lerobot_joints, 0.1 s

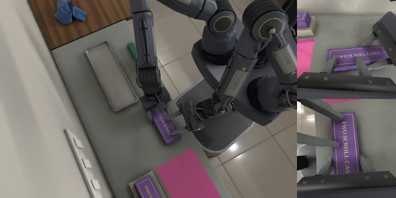R joints 31 52 46 111 -57 37 -29, 450 -82 18, 8 41 -91, 98 -21 0, 66. L joints -70 63 -46 131 -10 -39 34, 446 -9 49, 71 -30 -64, -39 -92 0, 52. Torso joints 529. Base. Camera 678 135 1021, -22 -28 -93, -78 62 0
{"right_j1.pos": 30.8, "right_j2.pos": 51.8, "right_j3.pos": 46.1, "right_j4.pos": 110.5, "right_j5.pos": -57.4, "right_j6.pos": 37.1, "right_j7.pos": -28.8, "right_grip.pos": 60, "left_j1.pos": -69.6, "left_j2.pos": 62.9, "left_j3.pos": -46.2, "left_j4.pos": 131.1, "left_j5.pos": -9.9, "left_j6.pos": -38.9, "left_j7.pos": 34.4, "left_grip.pos": 48, "t1.pos": 528.9, "forward.pos": 0.0, "left.pos": 0.0, "turn_left.pos": 0.0}

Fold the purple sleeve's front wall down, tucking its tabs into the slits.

{"right_j1.pos": 30.9, "right_j2.pos": 51.7, "right_j3.pos": 46.3, "right_j4.pos": 110.5, "right_j5.pos": -57.2, "right_j6.pos": 37.2, "right_j7.pos": -28.9, "right_grip.pos": 60, "left_j1.pos": -69.2, "left_j2.pos": 63.8, "left_j3.pos": -45.8, "left_j4.pos": 130.9, "left_j5.pos": -9.5, "left_j6.pos": -39.5, "left_j7.pos": 34.3, "left_grip.pos": 48, "t1.pos": 528.9, "forward.pos": 0.0, "left.pos": 0.0, "turn_left.pos": 0.0}
